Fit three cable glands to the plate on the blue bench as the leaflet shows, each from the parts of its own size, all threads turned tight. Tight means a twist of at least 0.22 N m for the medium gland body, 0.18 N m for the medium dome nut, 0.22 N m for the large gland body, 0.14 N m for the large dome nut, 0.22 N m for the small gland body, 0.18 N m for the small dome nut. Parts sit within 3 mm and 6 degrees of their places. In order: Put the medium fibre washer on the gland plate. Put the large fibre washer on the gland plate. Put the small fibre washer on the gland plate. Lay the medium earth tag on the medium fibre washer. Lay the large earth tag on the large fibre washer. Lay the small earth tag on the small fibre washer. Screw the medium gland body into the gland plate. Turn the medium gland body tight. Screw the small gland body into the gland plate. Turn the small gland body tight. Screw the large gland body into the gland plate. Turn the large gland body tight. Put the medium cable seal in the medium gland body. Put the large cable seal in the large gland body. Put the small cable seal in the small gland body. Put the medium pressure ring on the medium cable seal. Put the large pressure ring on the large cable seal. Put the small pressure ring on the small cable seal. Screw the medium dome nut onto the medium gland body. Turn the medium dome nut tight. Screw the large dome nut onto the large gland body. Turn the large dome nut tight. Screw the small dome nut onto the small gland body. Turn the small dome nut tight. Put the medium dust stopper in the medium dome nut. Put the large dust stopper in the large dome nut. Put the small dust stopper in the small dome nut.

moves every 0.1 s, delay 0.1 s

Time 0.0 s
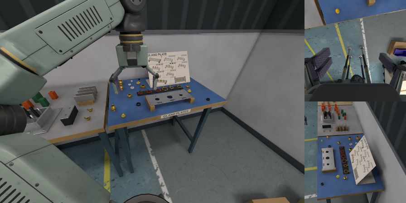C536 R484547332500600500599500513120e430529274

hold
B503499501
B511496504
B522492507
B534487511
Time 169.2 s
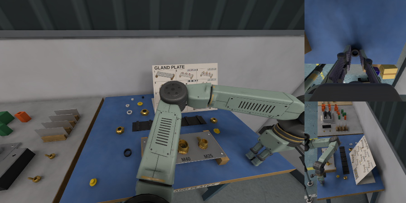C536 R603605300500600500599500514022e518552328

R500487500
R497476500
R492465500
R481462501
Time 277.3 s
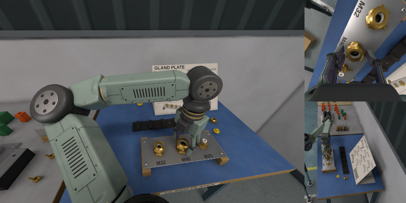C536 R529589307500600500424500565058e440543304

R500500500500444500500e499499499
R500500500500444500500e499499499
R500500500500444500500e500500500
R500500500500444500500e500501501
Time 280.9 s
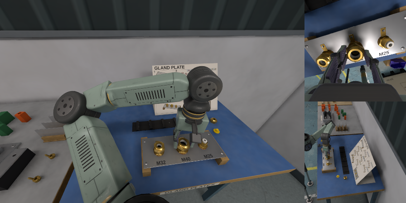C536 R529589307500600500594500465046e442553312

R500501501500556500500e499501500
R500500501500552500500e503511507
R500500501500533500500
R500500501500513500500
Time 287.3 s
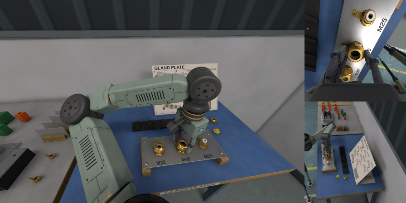C536 R529590307500600500545500411046e443556313

R500500500500502500510
R500500500500502500508
hold
R500500500
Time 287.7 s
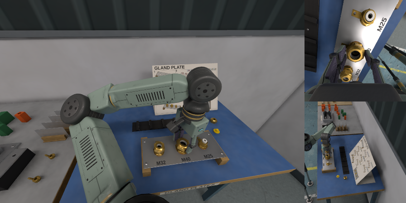C536 R529590307500600500544500410054e443556313

R500498500
R500485500
R500472500
R500467500
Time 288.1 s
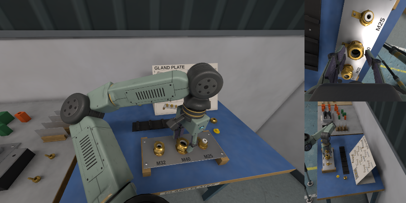C536 R529584307500600500543500410054e444554313

R500470500
R500482500
R500494500
hold
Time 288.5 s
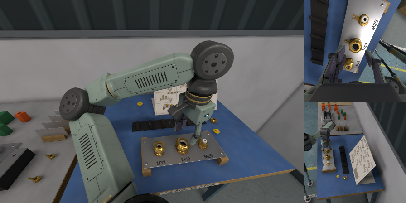C536 R529576307500600500543500410054e446550313

R500500500
B499500500
B490500500
B475500500
B461500500
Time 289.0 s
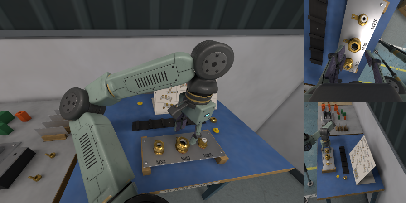C536 R529576307500600499543499410054e446550312

B455500500
B459500500
B473500500
hold
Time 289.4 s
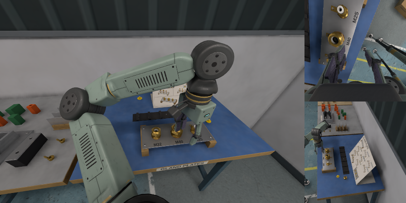C536 R529575307500600500543500410054e446550314

hold
hold
hold
hold
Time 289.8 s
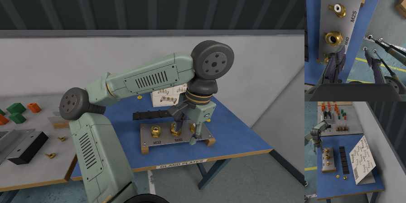C536 R529576307500600500543500410054e446550313

hold
hold
B501504500
B504512500
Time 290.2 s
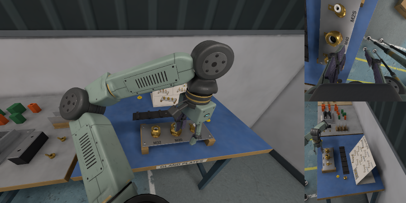C536 R529576307500600500543500410054e445550313

B507522500
B509530500
B510534500
B510533500
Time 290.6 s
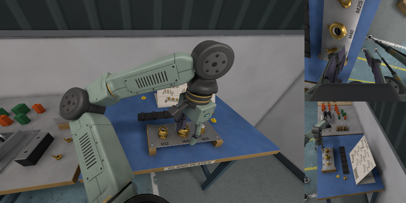C536 R529576307500600500543500410054e446550313

B509527500
B507519500
B503509500
hold
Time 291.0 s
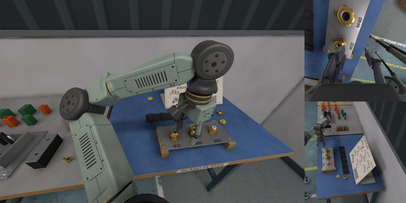C536 R529576307500600500543500410054e446550313

hold
hold
hold
hold
hold
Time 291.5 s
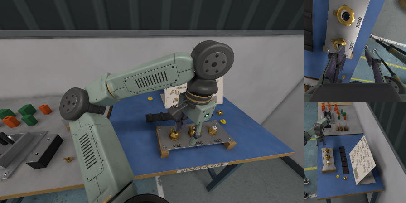C536 R529576307500600500543500410054e446550313

B500496500
B500490500
B500482500
B500474500
B500467500
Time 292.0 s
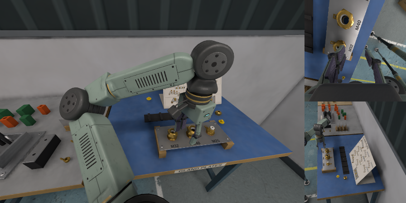C536 R529576307500600500543500410054e448550313

B500463500
B500461500
B500460500
B500461500
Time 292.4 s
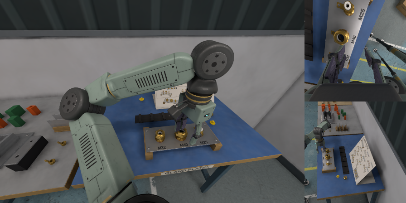C536 R529576307500600500543500410054e448550313

B500462500
B500467500
B500473499
B500480499
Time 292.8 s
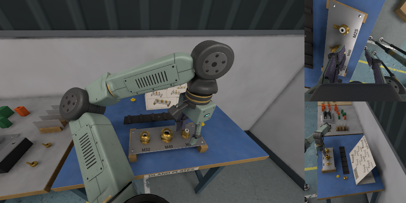C536 R529576307500600500543500410054e447550313

B500487500
hold
hold
hold
